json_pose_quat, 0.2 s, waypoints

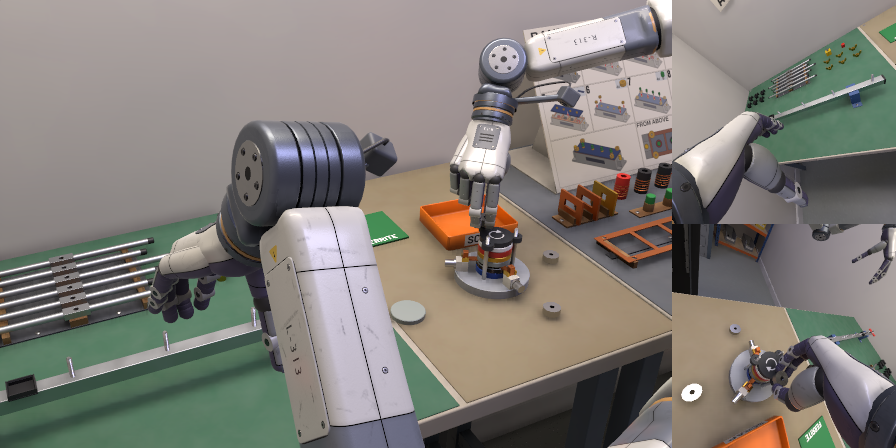R 534 -99 95, 0 0 -100, -40 92 0, 16, tips 16 31 123, 24 63 125, 6 62 125, -10 40 62, -20 39 57. L 438 445 241, 0 0 -100, -100 0 0, 96, tips 15 12 123, 21 -106 124, 4 -106 125, -13 -107 122, -28 -104 102. Base. Camera -7 771 665, 61 -62 -50, -72 -70 -1
{"right": {"position": [0.534, -0.099, 0.095], "rotation": [0.002, -0.205, 0.979, 0.000], "gripper": 0.016, "thumb": [0.016, 0.031, 0.123], "index": [0.024, 0.063, 0.125], "middle": [0.006, 0.062, 0.125], "ring": [-0.010, 0.040, 0.062], "little": [-0.020, 0.039, 0.057]}, "left": {"position": [0.438, 0.445, 0.241], "rotation": [0.000, -0.707, 0.707, 0.000], "gripper": 0.096, "thumb": [0.015, 0.012, 0.123], "index": [0.021, -0.106, 0.124], "middle": [0.004, -0.106, 0.125], "ring": [-0.013, -0.107, 0.122], "little": [-0.028, -0.104, 0.102]}, "base": [0.000, 0.000, 0.000]}

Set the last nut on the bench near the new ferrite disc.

{"right": {"rotation": [0.003, -0.605, 0.796, 0.003], "gripper": 0.002, "thumb": [0.016, 0.040, 0.121], "index": [0.022, 0.058, 0.124], "middle": [0.006, 0.056, 0.123], "ring": [-0.010, 0.040, 0.058], "little": [-0.021, 0.040, 0.054]}, "left": {"position": [0.438, 0.446, 0.241]}}
